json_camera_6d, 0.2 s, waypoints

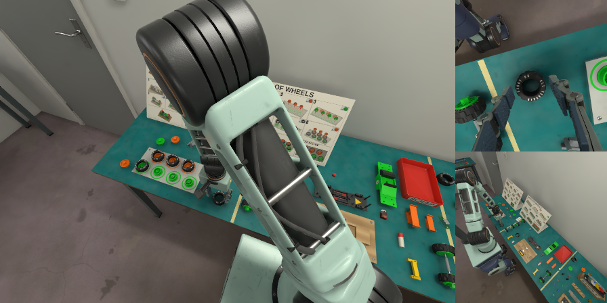R -37 167 752, -1 58 82, -94 -29 19, 63. Base. Camera 767, 0 -57 -82
{"arm": {"position": [-0.037, 0.167, 0.752], "rotation": [-0.346, 0.765, -0.543, -0.938, -0.288, 0.192], "gripper": 0.063}, "base": [0.000, 0.000, 0.000]}

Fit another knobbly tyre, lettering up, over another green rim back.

{"arm": {"position": [-0.034, 0.167, 0.757], "rotation": [-0.344, 0.768, -0.540, -0.939, -0.288, 0.188], "gripper": 0.066}, "base": [0.000, 0.000, 0.000]}
